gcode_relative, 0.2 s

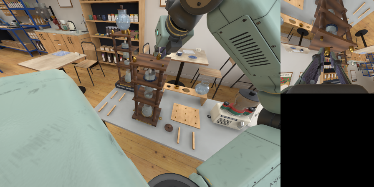R 532 298 489, 42 61 -67, -82 57 0, 17. Base. Head 48 42. Camera 213 62 616, 50 55 -67, 74 -67 0

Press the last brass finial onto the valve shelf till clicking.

G91 G1 X5.7 Y-9.3 Z1.8 A-1.0 B0.8 C0.4 S0.0
